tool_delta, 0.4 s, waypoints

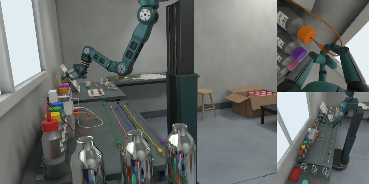R -489 183 1428, -86 45 -22, -44 -89 -12, 21, tips 0 30 107, 12 7 152, -12 7 152. Base. Camera 447, -1 20 98, 100 5 0

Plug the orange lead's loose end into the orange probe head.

R500489504500500500485t500500498i485492491m515492491 B500500500
